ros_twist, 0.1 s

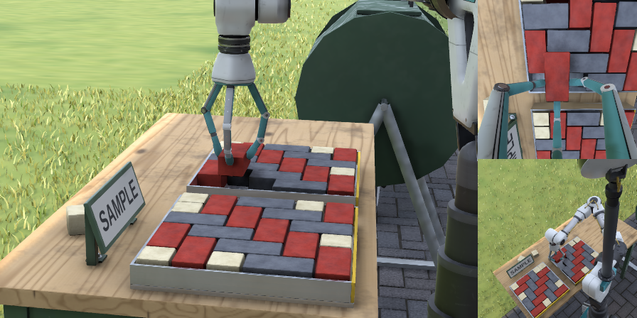R 463 -107 98, -1 -3 -100, -75 66 -2, 50, tips 0 -33 199, 29 16 199, -25 14 198. Base. Camera 502 1377 518, -3 -96 -28, -100 3 2

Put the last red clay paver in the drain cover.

twist: {linear: {x: -0.005, y: -0.008, z: -0.040}, angular: {x: 0.00, y: 0.00, z: 0.00}}
gripper: {position: 0.035}
thumb: {thumb_x: 0.000, thumb_y: 0.000, thumb_z: 0.000}
index: {index_x: 0.000, index_y: 0.000, index_z: 0.000}
middle: {middle_x: 0.000, middle_y: 0.000, middle_z: 0.000}
cmd_vel: {linear: {x: 0.000, y: 0.000}, angular: {z: 0.00}}
